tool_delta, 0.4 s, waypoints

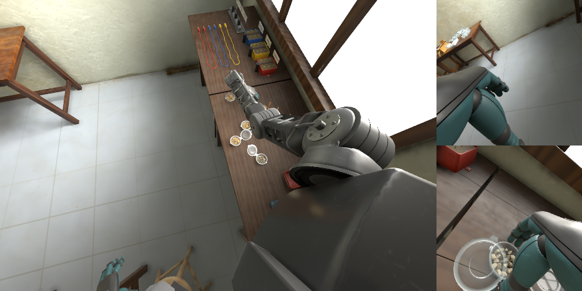R 180 838 639, 0 100 1, 99 0 11, 78, tips 15 0 125, 21 93 126, 4 93 125, -12 94 122. L -319 690 -225, -1 100 0, 60 0 -80, 96, tips 15 12 123, 21 -106 124, 4 -106 125, -13 -107 122. Base. Camera 859, 0 93 36, 100 0 0

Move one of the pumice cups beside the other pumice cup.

R500500500500500500487t501508501i501494501m500496500r500504499 B500500500
